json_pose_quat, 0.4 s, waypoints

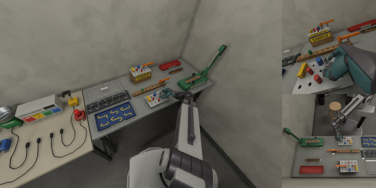R 604 -39 57, 2 82 -57, 100 -2 0, 15, tips 16 23 122, 15 72 123, 7 34 81, -9 30 76, -18 32 67. Base. Camera 30 167 785, 63 -3 -78, -5 -100 0
{"arm": {"position": [0.604, -0.039, 0.057], "rotation": [0.324, -0.632, -0.622, -0.330], "gripper": 0.015, "thumb": [0.016, 0.023, 0.122], "index": [0.015, 0.072, 0.123], "middle": [0.007, 0.034, 0.081], "ring": [-0.009, 0.030, 0.076], "little": [-0.018, 0.032, 0.067]}, "base": [0.000, 0.000, 0.000]}

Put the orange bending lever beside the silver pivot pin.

{"arm": {"position": [0.612, -0.042, 0.093], "rotation": [0.323, -0.633, -0.621, -0.330], "gripper": 0.014, "thumb": [0.015, 0.024, 0.122], "middle": [0.007, 0.035, 0.086], "ring": [-0.009, 0.031, 0.077], "little": [-0.018, 0.033, 0.069]}}
